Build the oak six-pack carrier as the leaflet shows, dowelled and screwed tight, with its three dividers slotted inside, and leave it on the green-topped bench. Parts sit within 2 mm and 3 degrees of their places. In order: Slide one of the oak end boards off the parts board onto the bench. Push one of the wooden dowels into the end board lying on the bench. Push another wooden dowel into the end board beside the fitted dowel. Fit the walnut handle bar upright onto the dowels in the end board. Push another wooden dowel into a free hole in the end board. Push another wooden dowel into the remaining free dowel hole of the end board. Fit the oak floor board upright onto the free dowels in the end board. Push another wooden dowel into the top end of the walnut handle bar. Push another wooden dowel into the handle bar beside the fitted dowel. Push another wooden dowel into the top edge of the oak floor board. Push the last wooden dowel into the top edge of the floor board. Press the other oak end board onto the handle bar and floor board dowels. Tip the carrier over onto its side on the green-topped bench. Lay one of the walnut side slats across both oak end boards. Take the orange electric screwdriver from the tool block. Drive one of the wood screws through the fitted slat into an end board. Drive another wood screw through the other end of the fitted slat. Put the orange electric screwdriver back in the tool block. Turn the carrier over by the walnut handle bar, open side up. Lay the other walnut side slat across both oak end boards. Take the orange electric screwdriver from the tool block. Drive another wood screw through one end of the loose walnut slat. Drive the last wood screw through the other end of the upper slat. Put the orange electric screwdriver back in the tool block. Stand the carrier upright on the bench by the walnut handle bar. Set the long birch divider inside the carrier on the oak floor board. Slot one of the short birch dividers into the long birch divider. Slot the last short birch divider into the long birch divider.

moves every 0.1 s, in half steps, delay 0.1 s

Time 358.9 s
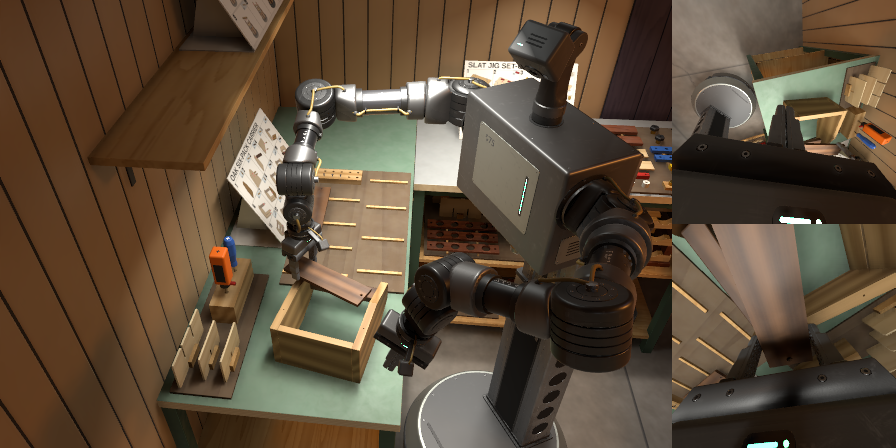C539 R468767524500600500446500416065e480674575 L517734428472595515416468545000e577644378

R482504391498476501500
R484514408498478501500
R488520435500482500500
R493518456500486500500
R498512480
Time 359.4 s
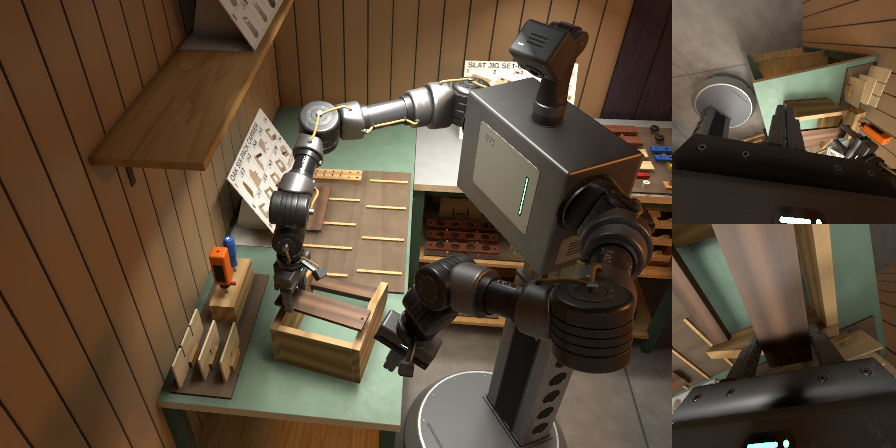C539 R464770501500600500462500407065e484676552 L517734427472595515416468545000e577644378

hold
hold
hold
R500500500
hold
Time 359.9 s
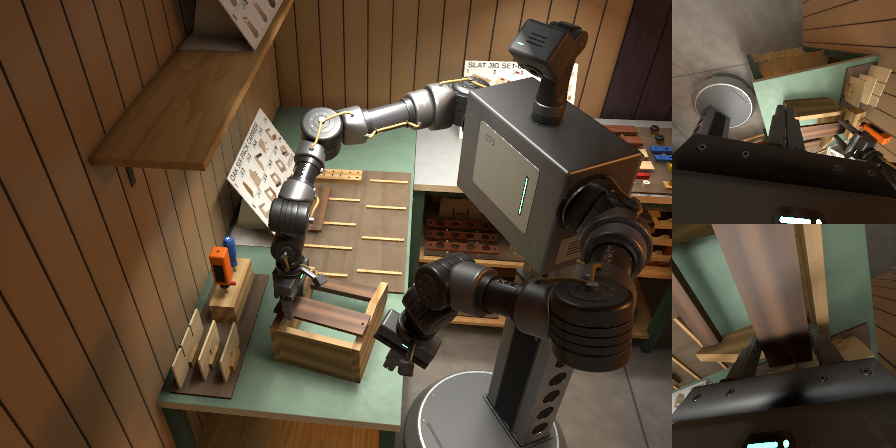C539 R464771499500600500464500407065e484677551 L517734428472595515416468545000e577644378

hold
hold
hold
R501506502
R501512502499498498500
R503518500499496498500
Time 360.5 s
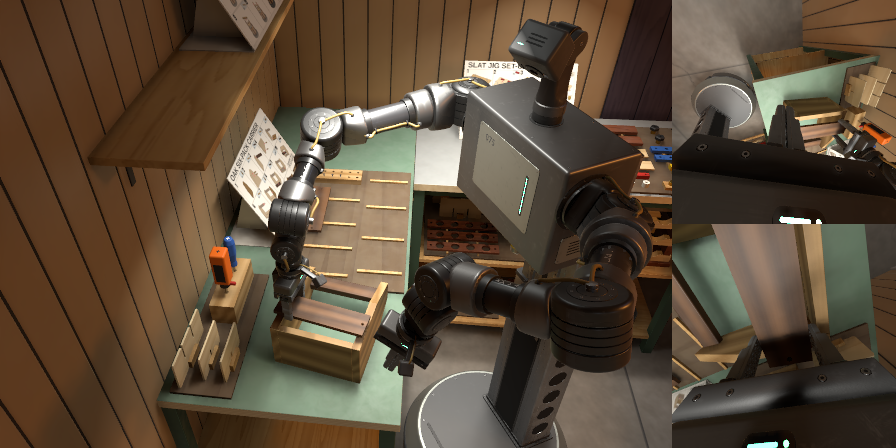C539 R464771499500600500464500407065e484677551 L517734428472595515416468545000e577644378

R503518500499492498500
R503516500
R500512500
hold
R500502500500500500500
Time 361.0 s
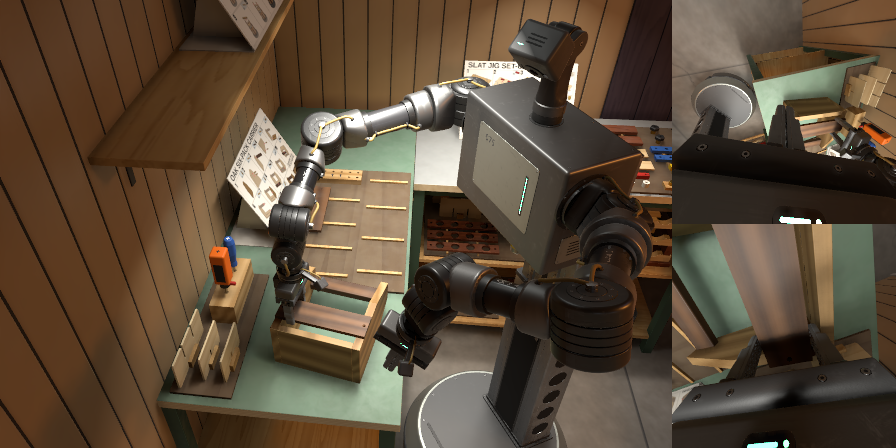C539 R465775499501600500468500405065e484679551 L517734428472595515416468545000e577644378

hold
hold
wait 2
R500500500
R501498502
R501496502500504500500
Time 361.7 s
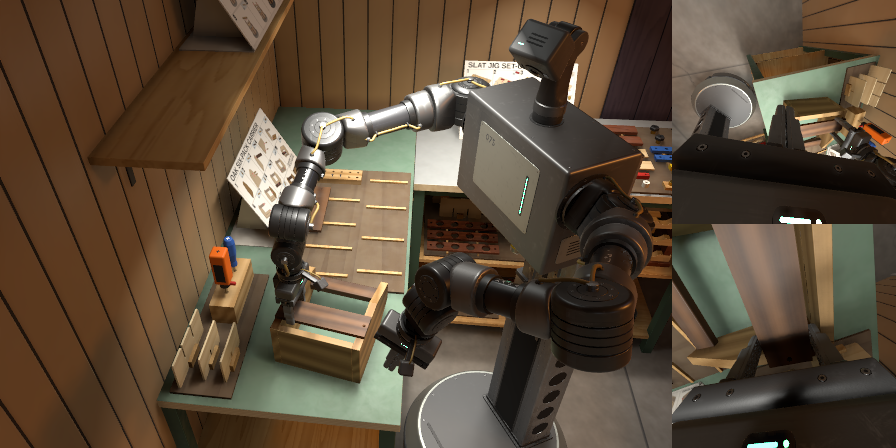C539 R465775499501600500468500405065e484679551 L517734428472595515416468545000e577644378

R500496500500506500500
R500496500500502500500
R500498500500496500500
R501502502
R500506500
